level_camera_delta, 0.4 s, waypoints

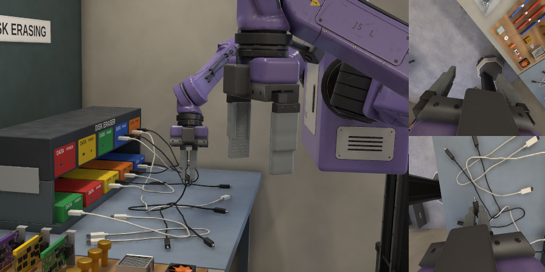R -33 315 1348, -1 96 -27, -100 1 6, 11. L 71 131 675, 0 100 0, -42 0 91, 94. Base. Camera 1292, 0 16 99, 100 -2 0

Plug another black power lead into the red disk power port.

R431522534501582500489 L500500499 B500500500
